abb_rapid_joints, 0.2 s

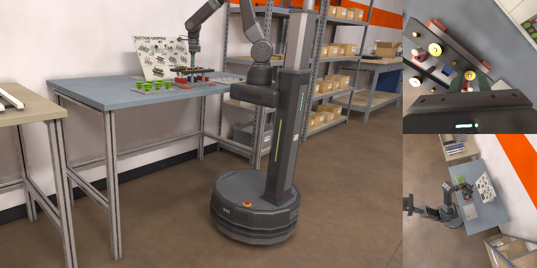R joints -30 31 101 0 48 166, 451 155 963, 0 0 -100, 69 -72 0, 33. Torso joints 491. Base. Camera -881 1415 1153, 66 -68 -33, -70 -71 5
MoveAbsJ [-30.4,31.1,100.9,0.1,47.8,166.4], vmax, fine, tool0;
g_MoveTo 32.8;
Set_torso [490.5];
Set_base [0.0,0.0,0.0];

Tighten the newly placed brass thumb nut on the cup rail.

MoveAbsJ [-30.3,31.2,100.8,0.1,47.8,149.3], vmax, fine, tool0;
Set_base [-0.1,0.0,0.0];
